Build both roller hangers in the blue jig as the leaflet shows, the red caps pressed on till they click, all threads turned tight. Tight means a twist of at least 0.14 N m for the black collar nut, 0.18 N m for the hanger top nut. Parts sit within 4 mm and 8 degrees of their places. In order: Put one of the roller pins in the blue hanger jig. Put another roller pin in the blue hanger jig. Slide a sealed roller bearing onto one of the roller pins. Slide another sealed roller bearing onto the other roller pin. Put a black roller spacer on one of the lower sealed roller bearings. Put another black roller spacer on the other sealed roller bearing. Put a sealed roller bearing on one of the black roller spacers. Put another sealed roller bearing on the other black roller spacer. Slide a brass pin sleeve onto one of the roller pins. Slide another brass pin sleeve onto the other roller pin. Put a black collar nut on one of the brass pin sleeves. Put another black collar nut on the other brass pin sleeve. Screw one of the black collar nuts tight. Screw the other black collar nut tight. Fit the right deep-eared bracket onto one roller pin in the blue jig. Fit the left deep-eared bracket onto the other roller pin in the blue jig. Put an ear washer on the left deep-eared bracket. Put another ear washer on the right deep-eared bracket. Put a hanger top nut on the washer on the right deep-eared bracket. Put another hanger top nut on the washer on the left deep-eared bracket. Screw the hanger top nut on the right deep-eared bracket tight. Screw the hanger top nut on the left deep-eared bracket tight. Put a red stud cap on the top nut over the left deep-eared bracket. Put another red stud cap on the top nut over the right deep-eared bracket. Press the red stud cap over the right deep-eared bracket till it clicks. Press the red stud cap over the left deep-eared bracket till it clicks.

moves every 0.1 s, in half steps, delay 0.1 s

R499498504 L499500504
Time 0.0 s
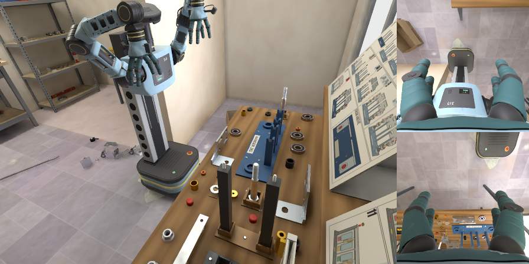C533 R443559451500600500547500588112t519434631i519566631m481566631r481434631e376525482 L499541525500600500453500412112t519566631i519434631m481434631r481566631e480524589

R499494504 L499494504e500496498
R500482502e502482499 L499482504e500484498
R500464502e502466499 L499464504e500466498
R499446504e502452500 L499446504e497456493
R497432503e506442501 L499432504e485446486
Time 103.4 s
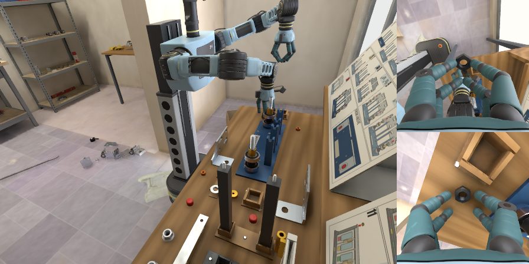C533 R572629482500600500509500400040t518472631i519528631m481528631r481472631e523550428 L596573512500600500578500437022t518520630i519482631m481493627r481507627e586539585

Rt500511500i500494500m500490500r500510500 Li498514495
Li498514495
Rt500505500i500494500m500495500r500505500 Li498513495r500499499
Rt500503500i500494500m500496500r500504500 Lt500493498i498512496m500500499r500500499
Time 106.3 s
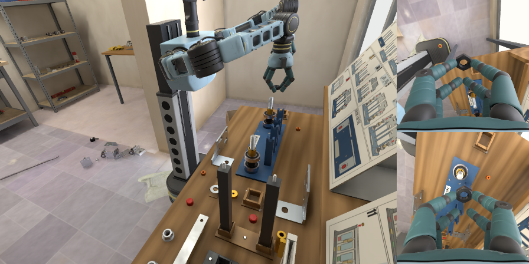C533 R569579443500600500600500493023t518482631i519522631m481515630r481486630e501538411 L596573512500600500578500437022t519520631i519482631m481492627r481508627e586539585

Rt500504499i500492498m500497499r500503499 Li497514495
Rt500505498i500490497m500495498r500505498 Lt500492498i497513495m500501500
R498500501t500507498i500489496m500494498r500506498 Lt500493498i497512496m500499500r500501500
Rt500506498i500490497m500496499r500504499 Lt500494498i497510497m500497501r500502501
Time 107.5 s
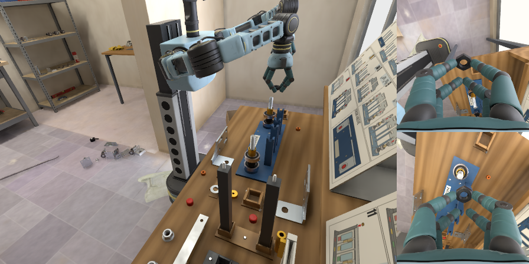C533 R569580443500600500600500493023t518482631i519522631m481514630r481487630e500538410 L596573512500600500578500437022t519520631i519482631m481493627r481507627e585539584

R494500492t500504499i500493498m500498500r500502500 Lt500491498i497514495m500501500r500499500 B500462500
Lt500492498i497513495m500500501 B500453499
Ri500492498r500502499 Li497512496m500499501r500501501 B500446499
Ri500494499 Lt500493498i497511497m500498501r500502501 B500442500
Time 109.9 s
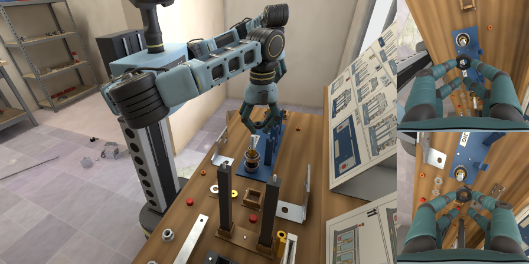C533 R535580377500600500600500492024t518482631i519522631m481517630r481484630e467538345 L562573446500600500578500437022t519520631i519482631m481492628r481508628e552539519

Rt500507498i500489497m500493498r500507498 Li497509497m500498501r500502501
Rt500508497i500488496m500491497r500509497 Lt500495499i498507498m500497501r500503501
Rt500508498i500487497 L498500501t500496499i498506498m500496501r500504501
R500508500500486500500t500506498i500489497m500497499r500503499 L496520501i498505499m500496501
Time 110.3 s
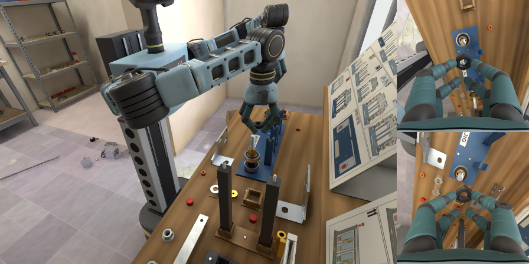C533 R535580377500600500600500492022t518483631i519522631m481511629r481489629e467538345 L562573446500600500578500437023t519521632i519482631m481490629r481510629e552539519

R502520499500468500500t500505499i500491498m500501501r500498501 L496544499i498505499
R505530497500454500500t500504499i500493498m500504502r500496502 L494562499t500495498i498507498m500500501r500499500
R507534497500450500500t500503500i500495499m500505502r500495502 L494568499i498509497m500502499
R505526497500462500500t500503499i500496499m500505501r500495501 L494552499t500495498i498510496m500503499r500498499
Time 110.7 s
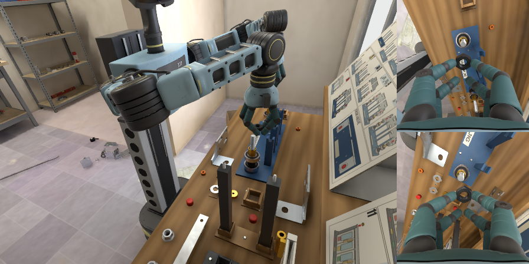C533 R536582377500600500600500506023t518483631i519522631m481510629r481490629e467539345 L562579445500600500578500437023t519520631i519481631m481487630r481513629e553541519

Rt500502499m500504501r500496501 L496530499t500494498i498511496m500503499r500497499
R498504500500490500500i500497499m500504501r500496501 Lt500493498i498512496m500504499r500496499
Rr500498500 Lt500491497i498514495m500505498r500494498
Rt500504499i500493498m500499499r500502499 Li498514495r500496498
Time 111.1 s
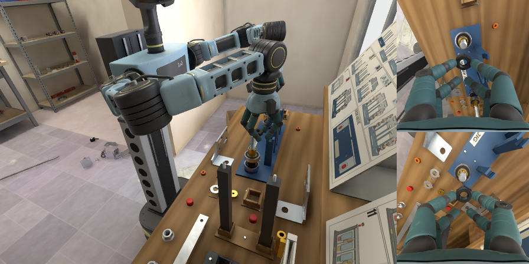C533 R537586376500600500598500522023t518482631i519522631m481514630r481486630e467541344 L561585445500600500578500437022t519520631i519482631m481489629r481510629e553544520

Rt500506498i500490497m500494498r500506498 Lt500492498i498513496m500502499r500499499
Rt500507498i500488497m500492498r500507498 Lt500493498i498512496m500499500r500501500
Rt500507498m500494498 Li498511496
Rt500506498i500490497m500498499r500502499 Li498511496
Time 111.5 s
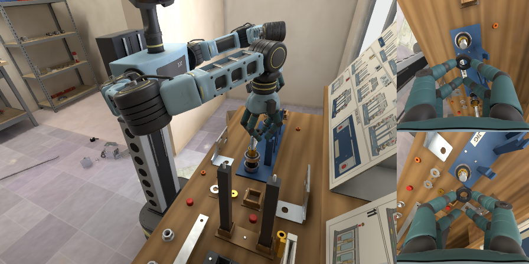C533 R536586376500600500597500523022t518483631i519521631m481511629r481489629e467541344 L561585445500600500578500437022t519520631i519482631m481492628r481508628e553544520

Rt500505499i500492498m500502501r500498501 Li498512496
Rt500504499i500494498m500504501r500496501 Li498512496m500501500r500499500
Rt500503500i500495499m500505502r500495502 Lt500492498i498513496
R496502507t500502499i500497499m500505501r500495501 L501502506i498513496
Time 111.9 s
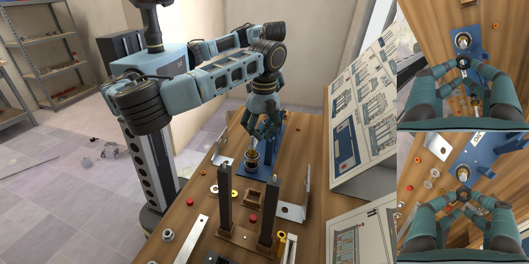C533 R536586376500600500597500523023t518482631i519521631m481511629r481490629e468541344 L561585445500600500578500437022t519520631i519482631m481492628r481508628e553544520

R491510521m500504501r500496501 L510508517i498512496
R486518532t500502499i500497499m500503501 L518516527t500493498i498511496m500499500r500501500
R486522532t500504499i500494498m500499500r500501500 L520520529t500494499i498510497r500502501
R490522526t500507498i500488497m500494498r500507498 L515522524i498510497m500498501r500503501
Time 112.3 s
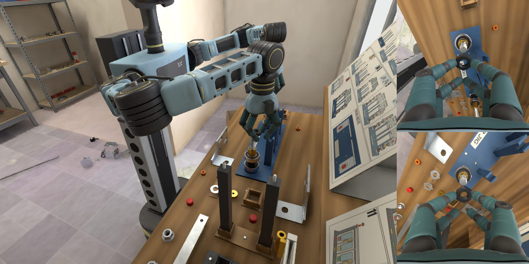C533 R536587378500600500597500523024t518482631i519522631m481515630r481485630e468542344 L562586446500600500578500437022t519520631i519482631m481492628r481507628e553545522

R494522515t500509497i500486496m500491497r500509497 L507522514i497509497
R496522507t500508498i500487497m500493498r500506498 L501524504t500495498i497509497m500498501
R498528501t500506498i500490497m500499499r500501499 L500528502t500495499i498507498m500497501r500502501
R498536501t500505499i500493498m500503501r500497501 L498534500t500496499i498507498m500497501r500503501
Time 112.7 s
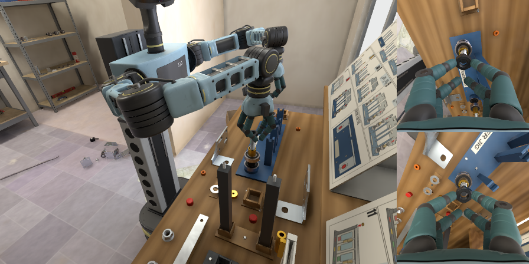C533 R535591382500600500597500523022t518483631i519521631m481509628r481492628e468543344 L565591450500600500578500437023t519520631i519482631m481490629r481510629e553547525

R498544501t500503499i500494498m500505502r500495502 L498542501i498508497m500499500r500501500
R498546500i500495498m500505502r500495502 L498544501t500495498i498508497m500499500r500501500
R498540500t500502500i500496499m500505502r500495502 L498540501i498508498
R498530500 L498530501t500494498i498509497m500501499r500498499
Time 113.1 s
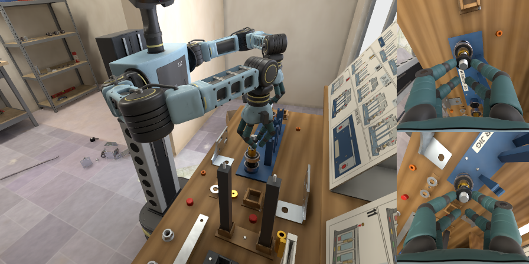C533 R535598382500600500597500523023t518482631i519522631m481512629r481488629e468546344 L565597450500600500578500437023t519521631i519482631m481488629r481512629e553549525

L498518500t500492498i498512496m500504499r500496499
Ri500496499 Lt500490497i498515494m500507497r500493497
R498502501i500497499m500501500r500499500 Li498515494
Rt500502499m500502500r500498500 Lt500492498i498514495m500503499r500497499
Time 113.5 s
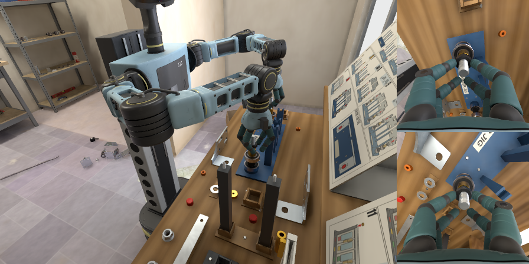C533 R535601382500600500597500523024t518482632i519522631m481515630r481485630e468547344 L565601450500600500578500437022t519520631i519482631m481491628r481508628e553551525

Li497512496m500500501r500500501
R498500501500502500500i500496499m500501500r500499500 L498500501500502500500i497513496
R492500500500538500500t500506498i500491498m500495498r500506498e496492499 L494500507500538500500i497514495m500501499r500499499
R483500502500584500500t500509497i500486496m500489496r500511496 L489500512500586500500i497513495m500501499r500499499
R478500505500622500500t500511496i500483495m500487495r500513495 L487500520500626500500t500493498i497512496r500500499e494498517
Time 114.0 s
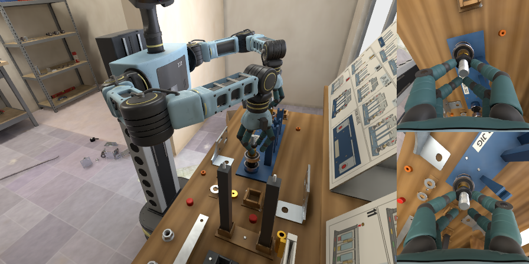C533 R535602382500600500598500518023t518482631i519522631m481516630r481484630e468547344 L565601450500600500575500434022t519520631i519482631m481492628r481507628e553551525

R475500509500640500500i500484495m500491497r500508497 L490500524500646500500i497512496
R476500513500648500500t500509497i500487496m500498499r500502499 L494500525500654500500t500492498i497513496r500499500
R480500516500650500500t500507498i500489497m500501501r500499501e494488499 L500500527500656500500t500491497i497514495m500502499r500498499
R483500521500650500500t500506498i500490497m500503501r500497501 L507500524500658500500i497515494
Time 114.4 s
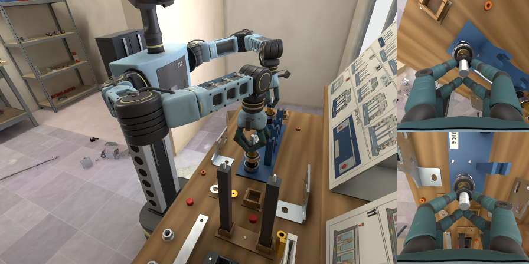C533 R531602383500600500586500449022t518483631i519521631m481507627r481493627e466546342 L564601453501600500510500400022t519520631i519482631m481493627r481508627e552551529

R488500524500650500500i500491498 L511500523500658500500i497514494
R492500525500650500500t500505498i500492498m500503501r500497501 L516500520500656500500i497515494
R498500526502652500500 L519500517500656500500t500490497i497515494m500503499r500497499
R503500523502652500500i500491498m500501501r500499501e516486512 L520500511500656500500t500489497i497516494m500504499r500496499e498502501
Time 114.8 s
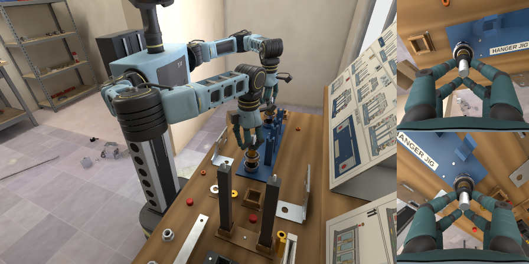C533 R529602386500600500529500404022t518483631i519522631m481509628r481491628e466544343 L565601457500600499437500422022t519520631i519482631m481493627r481507627e551552532

R507500522502652500500t501506499i500489497m500499500r500501500 L521500505500658500500i497517494e500498498
R512500519500650500500t501507498i500488496m500497499r500503499 L523500499500658500500i497516494
R516500518500650500500i500489497m500498499 L524500495500658500500t500490497i497515494m500502499r500498499
R520500513500650500500t500506498i500490497m500500499r500501500e521484517 L521500488500656498500t500491497i497514495m500501499r500499499
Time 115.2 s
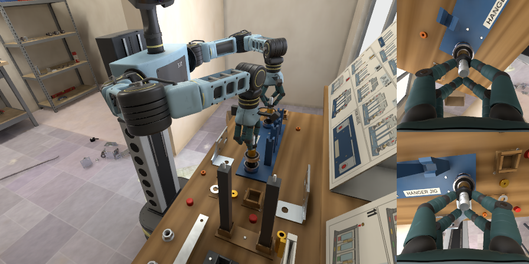C533 R531602390500600500439500421022t519483631i519521631m481510628r481491628e468542345 L569601458499600499400500510022t519520631i519482631m481493628r481506627e550553533

R521500509500648500500i500492498m500502501r500498501 L518500486500654498500t500492498i497513496
R515500506500614500500t500505498i500493498m500503501r500497501 L511500486500618498500i497513496m500500499r500499500
R510500502500568498500t500504499r500497501 L506500493500570500500i497513496
Rm500502501 Li497514495m500501500
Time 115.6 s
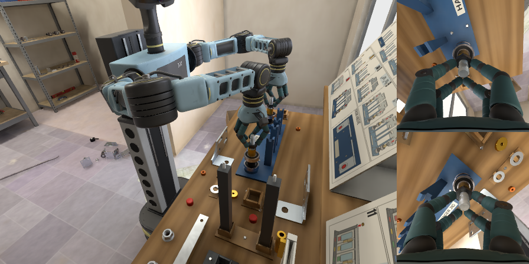C533 R534602391500600500401500489022t519483631i519522631m481510628r481491629e472540347 L572601456500600500440500580022t519520631i519482631m481493627r481507627e552553530

R500500500t500506499i500490498m500499500r500501500 L498500500i497514495
Rt500506498 Li497514495
Ri500491498 Li497513496
R496500501500496500500t500504499i500495499m500500499r500500499 L498500501500498500500t500495499i498508498m500501500r500500499
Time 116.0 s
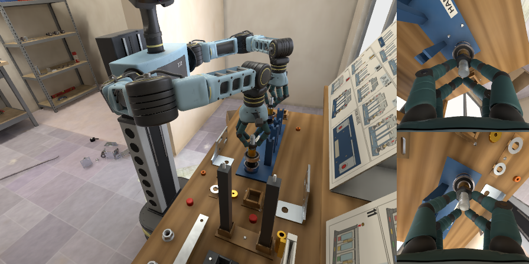C533 R535602391501600500400501501022t519483631i519521631m481511629r481490629e472540348 L573601456499600500451500587022t519520631i519482631m481492628r481507628e552553529

R494500501500488500500t500501500i500499500m500501500r500499500 L495502503500490498500t500499500i500501500m500500499r500500499
R490500498500468502500t500498500i500502499m500503500r500497500 L493502504500468498500t500502500i500498500m500498500r500502500
R484500496500430502500t500496500i500504500m500505501r500495501 L490502510500428498500t500504500i500496500m500496500r500504501
R481500494500394500500t500493500i500506500m500509501r500490501 L485502513500392500500t500506500i500495500m500490502r500510502
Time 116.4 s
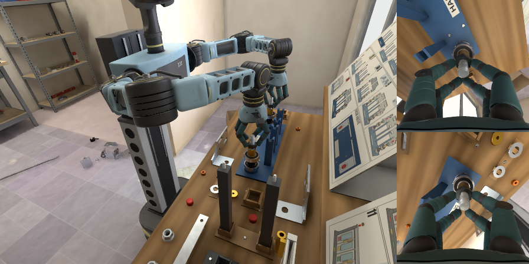C533 R534602391500600500400500491026t519481631i519523631m481512629r481489629e471540347 L572602456500600500442500582026t519522631i519480631m481492628r481508628e552553530

R479498491500370500500t500494500i500504500m500510502r500490502 L481500512500370500500i500495500m500488503r500513503
R478498487500362500500i500499500m500508502r500491502e483510486 L477498509500362500500t499500500i500498500m500489503r500512503
R481498483500358500500t500499500i500498500m500506501r500494501e484508488 L476498505500358500500m500492502
R486500480500358500500e484508488 L475498500500358500500m500495501r500505501e499492504
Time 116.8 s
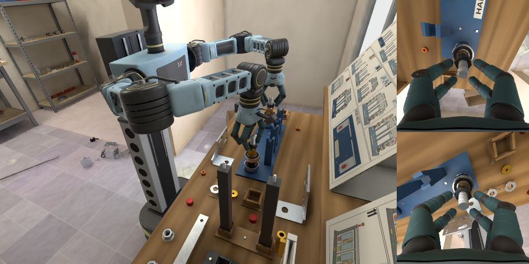C533 R531602390500600500430500429035t519475631i519526631m481521630r481479631e469542345 L569602458500600500403500525034t519526631i519475631m481480630r481520631e551553532

R490500479500356500500t500501500 L476498497500356500500
R495500478500356500500 L477498493500356500500m500498500r500502500
R499500477500356500500 L478500489500356500500
R503498478500356500500 L481500485500356500500
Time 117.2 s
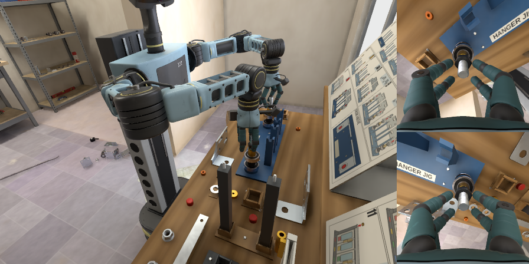C533 R530602386500600500503500400033t519475631i519525631m481524631r481476631e467543343 L566602457500600500415500447033t518524631i519475631m481476631r481524631e551553532

R509498479500356500500 L486500482500356500500e506492485
R510500482500356500500e504508501 L490498479500356500500
R516498485498358500500e507504504 L495498478500358500500
R517500490499358498500e513504507 L497498479500358500500
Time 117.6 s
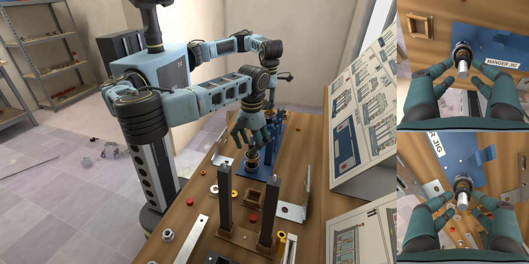C533 R531602383500600500574500433033t519476631i519525631m481524631r481476631e466546342 L564602454500600500480500402033t518524631i519475631m481476631r481524631e551552530

R520500494500356500500 L501500480500358500500
R517500498500372500500 L504498482500372500500
R511498498500414500500 L503498488500414500500
L501498494
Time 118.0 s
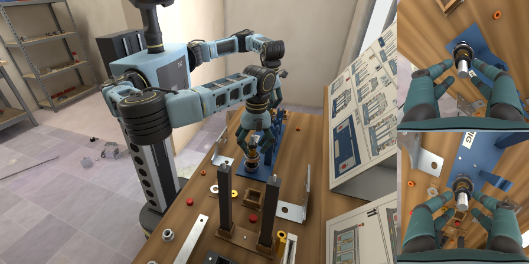C533 R534602382500600500600500495033t519476631i519525631m481524631r481476631e468547343 L564602451500600500546500411033t518524631i519475631m481476631r481524631e552551527

R500498500
hold
hold
R498500501500508500500t500504500i500496500m500498501r500503501 L498500501500508500500t500496500i500504500m500503500r500496500
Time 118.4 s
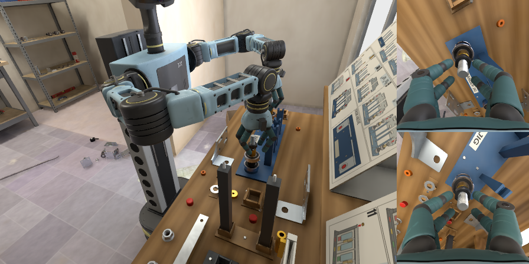C533 R535602382500600500599500514033t519476631i519525631m481524631r481476631e468547344 L564602451500600500562500422033t518524631i519475631m481476631r481524631e553551526

R496500501500516500500t500505500i500495500m500496501r500504501 L496500501500516500500t500495500i500506500m500505500r500495500
R494500501500524500500t500505500i500495500r500504500 L495500503500524498500t500495500i500506500r500495500
R492498500500532500500t500504500i500495500m500495500r500505500 L495498505500532498500t500496500i500505500m500505500r500495500
R487498501500562500500t500505499i500493498m500493498r500507498 L494498509500562500500t500495498i500508497m500506498r500493498
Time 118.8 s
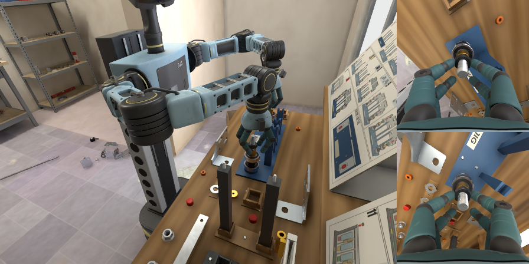C533 R535602382500600500600500508025t519479631i519521631m481521631r481479631e468547344 L564602451500600500556500417025t518520631i519479632m481479631r481520631e553551526

R483498502500596500500t500512495i500481493m500482493r500518493 L494498515500596500500t500487494i500521491m500518492r500481492
R480498508500622500500t500518492i500473487m500475488r500525488e491490496 L495500519500622500500t500481491i500530485m500525487r500474487
R479498510500634500500t500515494i500477490m500483492r500517492e489486495 L497498522500634500500t500484493i500526488m500518492r500482491
R480496514500638500500i500478491m500492497r500508497 L501498523500638500500t500484494i500525489m500509496r500491496
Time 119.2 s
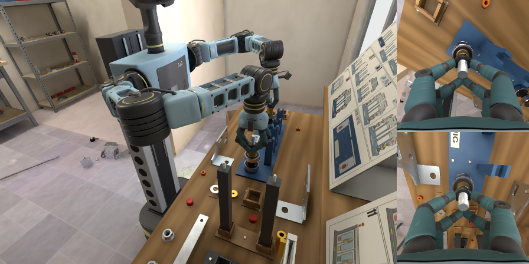C533 R532602382500600500593500463021t519482631i519519631m481506626r481494626e467547343 L564602453500600500515500401021t518518630i519481631m481493626r481505626e552552528

R484496517500640500500t500512496i500480492m500495498r500505498 L505498522500640500500t500486495i500524490m500507497r500493497
R487496520500640500500t500511497i500482494m500497499r500503499 L508498520500640500500t500487496i500522491m500506498r500494498
R491498522500640498500t500510497i500484494m500498499r500502499 L512498517500640500500i500521492m500505498r500495498e495498513
R495498523500640498500t500509497i500486495m500499500r500501500 L515498514500640500500t500488496i500520492m500504498r500496498
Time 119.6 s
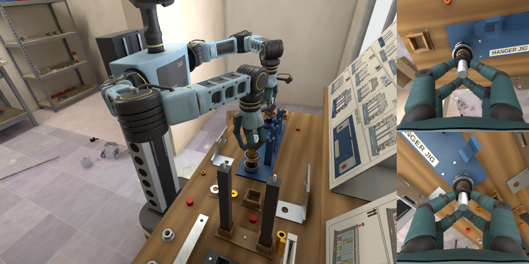C533 R530602385500600500531500405021t518482631i519519631m481507627r481494627e466545343 L565602456500600500434500425021t518518630i519481631m481493626r481505627e551553531

R497498522500640498500t500508498i500488496m500501501r500499501e508486508 L518498510500640500500t500489497i500518493m500503499r500497499
R503498521502640500500t500507498i500489497m500503501r500497501e514486511 L519498506500640500500t500490497i500517494m500502500r500499499
R508498520502640500500t500506498i500490497m500503501r500497501e517484514 L520498503500640500500i500516494m500501500
R510498519500640500500t500505498i500492497m500504501r500496501 L519498498500640500500t500491497i500515495m500501500r500501500
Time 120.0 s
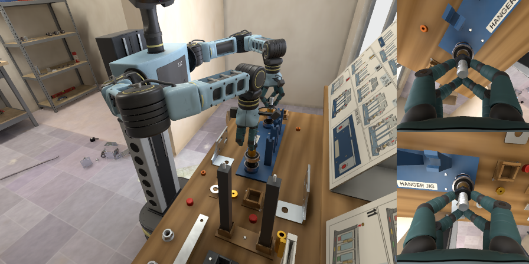C533 R530602388500600500455500411022t518481631i519520631m481509628r481492628e467543344 L568602458500600500400500494022t518519631i519481631m481493627r481506627e551552532

R513498515500640500500t500505499i500492498 L518498494498640500500i500514495m500499500
R518498512500640500500 L517498490498640500500
R519498508500634498500t500507498i500488496m500498499r500502499 L513498487498634500500
R513498505500596500500 L509498490500596498500
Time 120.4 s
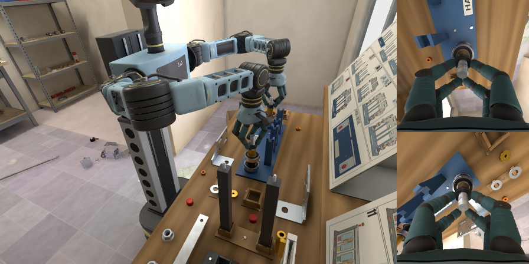C533 R533602391500600500405500468023t518481631i519520631m481512629r481489629e470541346 L571602457500600500425500566022t518519631i519481631m481492627r481507627e551553531

R506498501500554500500i500489497m500498500r500502500 L503498495500554498500
Rt500506498m500500501r500500501 L500498498
Ri500490497m500501501r500499501 L498498500500508500500
Rt500505499i499491498m500502501r500498501 L498498500
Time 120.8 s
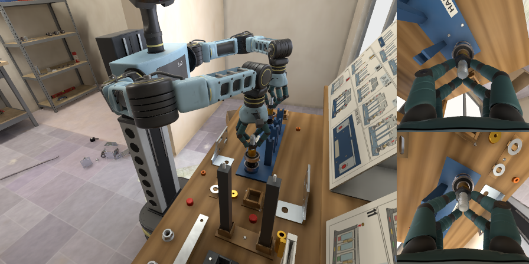C533 R534602391500600500400500500022t518481631i519520631m481510628r481491628e472540347 L572602456500600500450500587022t518519631i519481631m481492627r481507627e552554529

Rt500504499i499492498m500503501r500497501
Ri499493498m500504501r500496501
R496498501500496498500t500502499i500497499m500501500r500499500 L498498501500494500500t500495499i500508498
R494498501499488498500t500501500i500500499m500498500r500502500 L497496503500486500500t500499500i500499500
R490498500498460500500t500498500i500502500m500500499r500500499 L493496504500460500500t500502500i500498500m500498500r500502500
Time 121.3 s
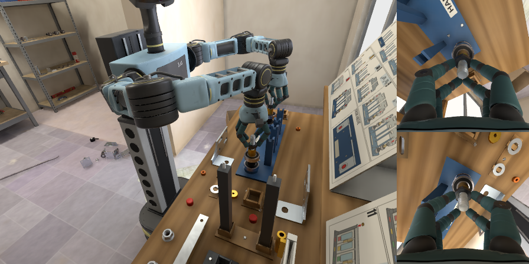C533 R534602391500600500400500500023t518481631i519520632m481513630r481488629e472540347 L572602456500600500451500587022t518519631i519481631m481492627r481507627e552554529

R484498498498420500500t500496500i500504500m500503500r500497500e491502494 L490496510500422500500t500504500i500496500m500495501r500505501
R479498493500386500500t500493500i500506500m500509501r500490501e488504491 L483498512500388500500t500506500i500495500m500490502r500511502e495494511
R478498489500368500500i500503500m500510502r500490502 L481498512500368500500t500506500i500497500m500489503r500512503e495494511
R479498485500360500500t500498499m500508501r500491501 L477498509500360500500t500502500m500490503r500511503e496496509
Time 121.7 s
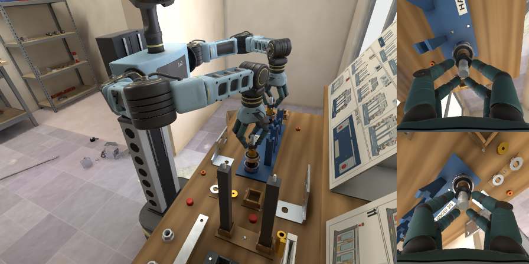C533 R533602391501600500406500465031t518477632i519524632m481515629r481485629e470541346 L571602457500600500423500564031t518523631i519477632m481487628r481512628e551553531

R483500484500358500500i500499500m500505501r500494501 L476498505500358500500m500493502r500508502e496494507
R488500481500356500500t500501500m500503501 L475500500500358500500t500498500m500495501
R492498480498356500500t500501500 L476500497500356500500t500499500
R495498478498356500500 L478500491500356500500
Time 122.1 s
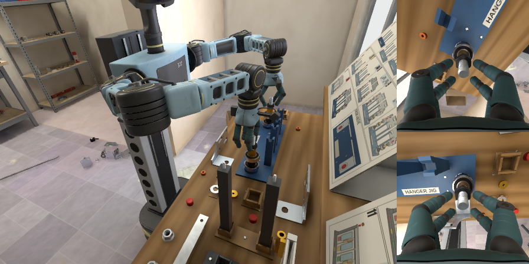C533 R530602388501600500459500409034t518475631i519525632m481523631r481477631e467543344 L568602458500600500400500491034t518525631i519475632m481478631r481523631e551552532

R499500477498356500500m500501500 L478498487500356500500r500501500
R505500479500356500500e495508495 L481498483500358500500
R509500479500356502500e500506498 L486498482500358500500
R512498482500356500500e504506501 L490498479500358500500
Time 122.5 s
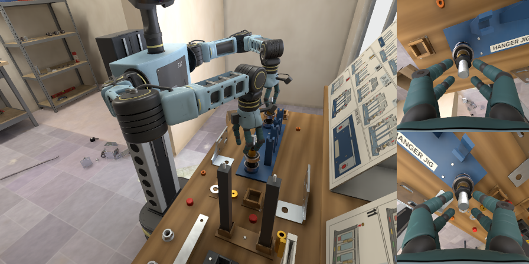C533 R530602385501600500528499404033t518475631i519525632m481524631r481476631e466545342 L565602457500600500430500428033t518525631i519475632m481476631r481524631e551552531

R515498487498354500500e509508504 L495500478500356500500
R519498490498354500500e515508508 L499500477500356500500
R520500494498356500500e515508508 L503498478500356500500
R517500498500380500500 L504498482500382500500
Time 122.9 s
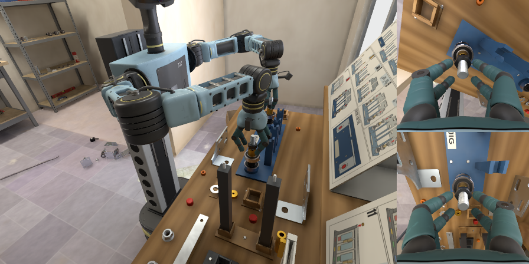C533 R532602382500600500593500464033t518475631i519525632m481524631r481476631e466546343 L564602453500600500513500401033t518525631i519475632m481476631r481524631e552552528

R510500500500424500500 L502498490500424500500
R504498501500462500500
hold
hold
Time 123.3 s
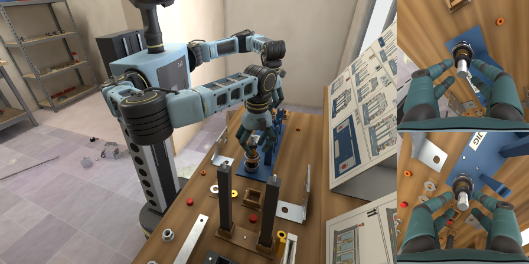C533 R535602382500600500599500515033t518475631i519525632m481524631r481476631e468547344 L564602450500600500560500420033t518525631i519475632m481476631r481524631e553551526

hold
hold
R498500500500510500500t500505500i500494499m500494499r500505500 L498500501500508498500t500495500i500506499m500504500r500496500
R496500499500518500500m500494499 L495502503500518498500
R494500499500524500500t500505500i500494500m500495500 L495500503500524498500t500495500i500506500m500504500r500496500
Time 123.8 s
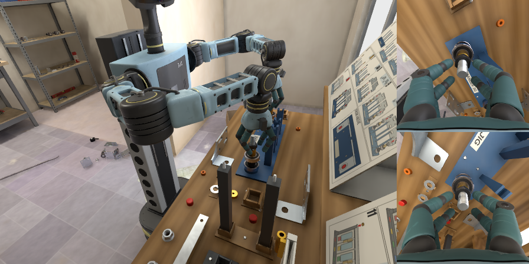C533 R535602382500600500599500517033t518475631i519525632m481524631r481476631e468547344 L565602450500600500562500421033t518525631i519475632m481476631r481524631e553551526

R492500500500532500500t501500500i500499500m500499500r500501500 L495500505500532500500t500496500i500504500m500504500r500496500
R487500501500564500500t500510497i500485495m500486495r500514495 L494500509500562500500t500495498i500507498m500507498r500494498
R483500504500598500500t500519492i500471486m500473487r500528487 L492500515502596500500t500486494i500522491m500520492r500480492e496496509
R480498508500622500500t500523489i500466481m500469482r500531482e491492496 L495500519502622500500t500478490i500534482m500530484r500470484
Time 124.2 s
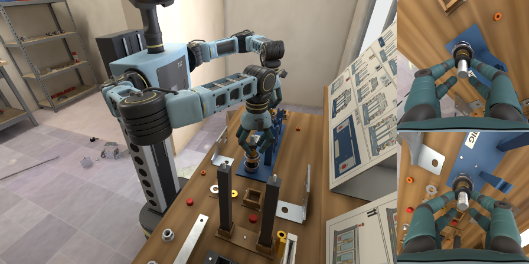C533 R534602382500600500600500497023t519480631i519520631m481517630r481483630e468547343 L564602451500600500545500411024t518519631i519480631m481482630r481518630e552552527

R479498510500634500500t500519491i500470484m500482490r500518490e491488496 L497498522500634500500t500481491i500531484m500522488r500478488
R480498514500640500500t500519492i500471486m500486493r500514493e496486499 L501498523500638500500t500482493i500529486m500512494r500487494
R482498516500642500500t500517494i500473488m500489495r500511495e496488499 L505498524500640500500t500484494i500526488m500509496r500491496
R485498519500642500500t500516495i500475489m500490496r500510496 L510498521500640500500t500486495i500524490m500508497r500492497
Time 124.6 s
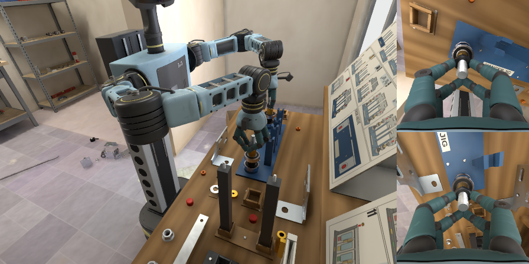C533 R531602383500600500573500432020t518482630i519519631m481505626r481495626e466545343 L564602454500600500476500403021t518518630i519481631m481495626r481506626e551551530

R491498521500640498500t500515495i500476490m500491496r500509496 L512498517500640500500t500487496i500523491m500507498r500494498
R495498523500640498500t500514495i500478491m500493497r500507497 L515498514500640500500i500521492m500505498r500495498
R499498522500642498500t500512496i500480493m500495498r500505498 L518498510502640500500t500488496i500520492m500504498r500496498
R503498521502642500500t500510497i500482494m500497499r500503499e514488511 L519498506502640500500t500489497i500518494m500502499r500498499
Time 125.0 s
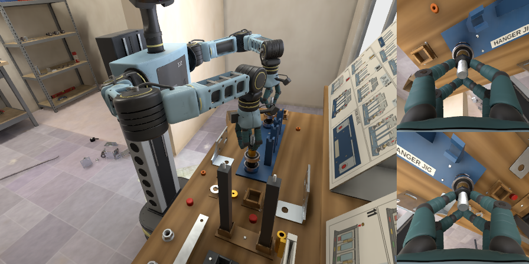C533 R530602386500600499513499401021t518482630i519519631m481506627r481494627e466544343 L565602457500600500420500440021t518518630i519481631m481494627r481506627e551552532

R508498520502642500500t500509497i500484494m500498499r500502499e517486514 L520498503500640500500t500491497i500516494m500501499r500499499
R512498519500642500500i500485495m500499500r500501500e519484517 L521498499500640500500t500491498i500514495m500499500r500501500
R515500516500642500500t501508498i500487495m500501500r500499500e519486517 L520500494500640500500t500492498
R518500512500640500500t501507498i500488496 L517500490500640500500i500513496m500499501r500501501
